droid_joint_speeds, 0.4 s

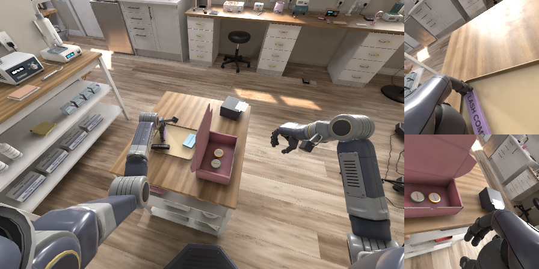R joints 61 42 -54 100 55 -87 -23, 492 -264 1004, 0 0 -100, 82 57 0, 24, tips 15 27 124, 24 66 126, 6 67 125, -10 40 66, -21 39 60. L joints 4 43 2 42 -6 -48 8, 684 262 824, 0 0 -100, -98 -20 0, 95, tips 15 8 124, 24 -102 125, 7 -102 126, -9 -41 58, -21 -40 53. Torso joints 653. Base. Head 4 50. Camera 111 5 1510, 64 5 -77, 7 -100 0

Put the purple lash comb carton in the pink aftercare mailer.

[0.00, 0.00, 0.00, 0.00, 0.00, 0.00, 0.00, 0.75, 0.000, 0.000, 0.000, 0.000, 0.000, 0.000, 0.000, 0.000, 0.000, 0.000, 0.000, 0.000, 0.000, 0.000, 0.000, -0.06, -0.49, -0.02, 0.95, 0.10, -0.46, -0.14, 0.16, 0.000, 0.000, 0.000, 0.000, 0.000, 0.000, 0.000, 0.000, 0.000, -0.002, -0.002, -0.001, 0.000, 0.000, 0.000, 0.000, 0.000, 0.000, 0.000, 0.00, 0.00]
